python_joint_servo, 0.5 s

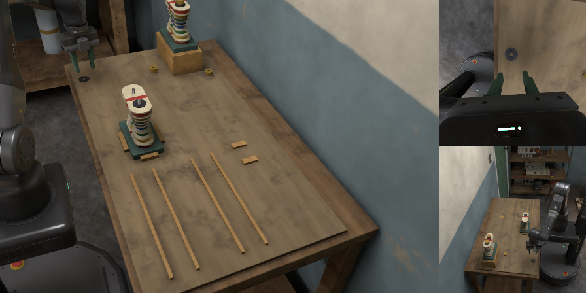R joints -69 35 86 0 60 145, 295 433 81, 0 -1 -100, 97 24 0, 41. Torso joints 372. Camera 250 -843 823, 29 69 -67, 93 -36 4
arm.servo_j([-1.207, 0.610, 1.501, -0.006, 1.039, 2.538])
arm.gripper.move(0.041)
torso.move(0.372)

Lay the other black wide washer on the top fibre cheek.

arm.servo_j([-1.245, 0.695, 1.448, 0.002, 0.998, 2.553])
